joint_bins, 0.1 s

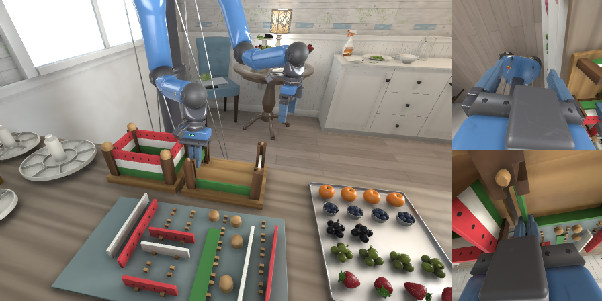R joints 25 -9 110 -8 -93 -136, 362 -384 90, 6 -19 -98, 94 34 0, 7. L joints -27 26 80 0 -106 27, 531 -14 164, 0 0 -100, 0 -100 0, 94. Torso joints 804. Base. Camera 768 -806 539, -46 68 -57, 83 55 -1

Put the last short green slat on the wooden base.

128 127 122 128 135 129 0 128 128 128 128 128 128 255 128 128 128 128
